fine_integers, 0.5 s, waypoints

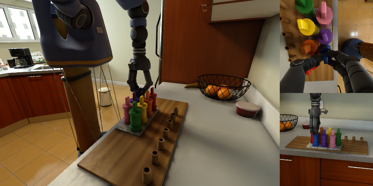R 519 -466 134, 0 0 -100, -92 40 0, 7, tips 0 -17 176, 15 12 178, -15 12 177. Base. Camera 617 -1074 365, -15 92 -37, 99 15 -2
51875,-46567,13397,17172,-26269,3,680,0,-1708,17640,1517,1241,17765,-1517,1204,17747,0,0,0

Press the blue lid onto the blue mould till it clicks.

51760,-46584,12439,17158,-26259,-33,0,0,-1306,17535,1517,974,17714,-1517,910,17628,-5,2,2
